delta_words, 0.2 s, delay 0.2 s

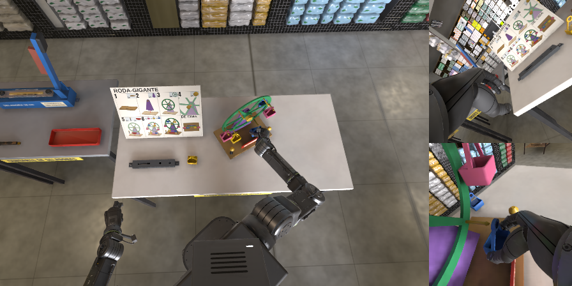R 233 1163 513, -49 66 57, 87 31 39, 47, tips 13 8 104, 20 67 105, 5 67 105, -9 36 47, -18 35 43. L -402 1067 92, -18 93 33, 14 36 -92, 28, tips 13 -19 104, 20 -59 105, 5 -60 105, -8 -34 55, -18 -32 50. Base. Camera 1228, 1 93 36, 100 -1 0

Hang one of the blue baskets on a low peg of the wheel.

R left 3 away 6 tipright 1 close 15t501512499i500493500m500494499r500500500l501499501 L tipaway 0 close 1t500500500i500500500r500500500l499500500
